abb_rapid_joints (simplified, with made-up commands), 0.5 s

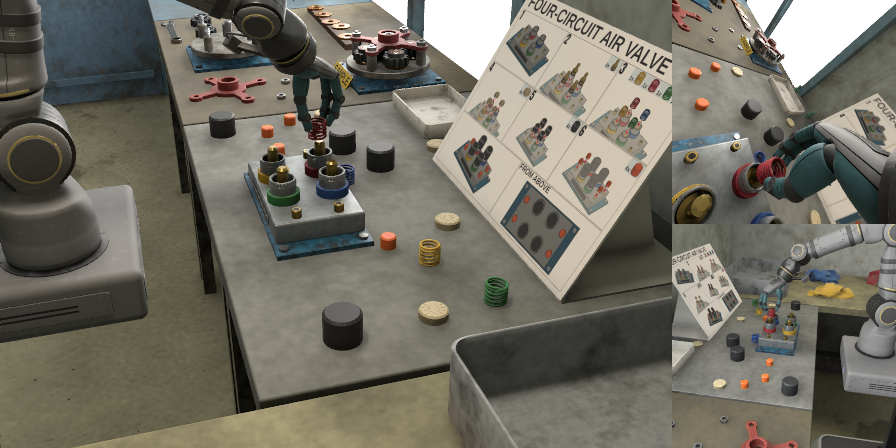R joints -9 -3 -14 119 33 38 -56, 458 35 125, 0 0 -100, 87 50 0, 23, tips 13 20 104, 20 55 105, 6 54 105. Torso joints 509. Base. Camera 201 -1030 562, 22 84 -49, 96 -27 -2
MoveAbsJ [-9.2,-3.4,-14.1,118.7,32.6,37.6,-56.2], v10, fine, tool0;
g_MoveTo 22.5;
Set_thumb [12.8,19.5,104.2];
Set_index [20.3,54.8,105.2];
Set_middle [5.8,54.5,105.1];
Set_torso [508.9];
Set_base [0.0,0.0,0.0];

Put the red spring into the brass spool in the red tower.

MoveAbsJ [-9.2,-1.8,-14.3,119.5,34.8,36.0,-58.6], v30, fine, tool0;
g_MoveTo 7.5;
Set_thumb [13.6,27.9,102.4];
Set_index [19.5,50.5,104.1];
Set_middle [5.7,51.3,104.1];
Set_base [0.1,0.1,0.0];
